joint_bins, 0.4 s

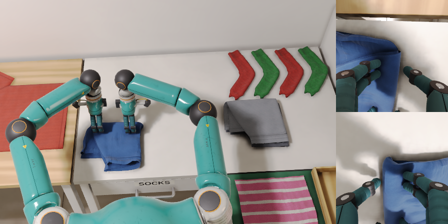R joints 125 38 -72 72 99 -98 -112, 569 -11 32, -11 1 -99, -99 9 11, 42, tips 0 -30 146, 12 29 146, -12 29 146. L joints 130 51 -87 77 -74 91 48, 590 112 30, -10 2 -99, 99 -8 -10, 43, tips 0 30 145, 12 -29 146, -12 -29 146. Torso joints 266. Base. Camera -390 -62 1377, 59 -6 -80, -13 -99 -2

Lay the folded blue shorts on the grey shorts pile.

127 128 128 129 127 129 128 85 128 128 128 128 128 128 128 128 128 127 128 128 128 127 127 128 87 128 128 128 128 128 128 128 128 128 128 128 128 128
